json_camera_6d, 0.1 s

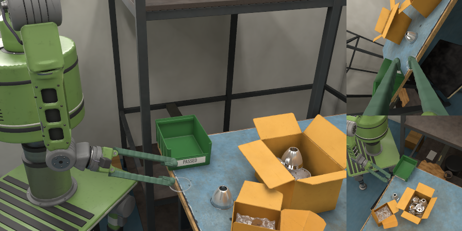R -14 169 1084, 89 22 41, -14 97 -21, 30. Camera 729, -1 -88 -48
{"arm": {"position": [-0.014, 0.169, 1.084], "rotation": [0.442, -0.129, -0.888, -0.145, 0.966, -0.213], "gripper": 0.030}}

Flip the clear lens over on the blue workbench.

{"arm": {"position": [-0.025, 0.175, 1.084], "rotation": [0.393, 0.007, -0.919, -0.158, 0.986, -0.060], "gripper": 0.030}}
